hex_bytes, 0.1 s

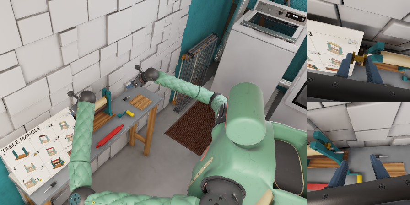R -41 1065 1337, -63 71 30, 43 0 90, 53. L -335 1042 1010, -44 84 33, 60 0 80, 33. Base. Camera 2090, 8 67 74, 99 -11 0

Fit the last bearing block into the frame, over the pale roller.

80080080080080080085A87B8C380D800800800CB1800800800
